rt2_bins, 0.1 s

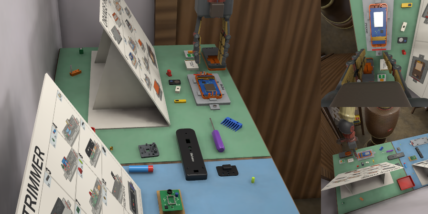R 323 -464 866, -1 0 -100, 97 -23 -1, 54. Base. Camera 839 571 1418, -29 -80 -53, -94 33 2

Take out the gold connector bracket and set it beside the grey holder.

0 135 140 127 128 128 130 150 128 128 128
